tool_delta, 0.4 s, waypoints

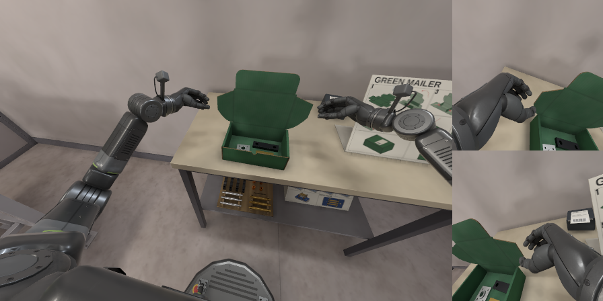R 338 319 481, -81 48 34, 32 -12 94, 25, tips 15 27 125, 21 67 125, 4 67 125, -13 67 121, -28 69 109. L -81 316 543, 86 47 20, 18 9 -98, 25, tips 15 -27 125, 21 -67 125, 4 -67 125, -12 -67 122, -27 -69 109. Base. Head 13 45. Camera 1385, -1 73 68, 100 1 0

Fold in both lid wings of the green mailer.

R519517526483512524499m500500500r500501500l500500500 L525481541515511481499m500500500l500500500 B500500500
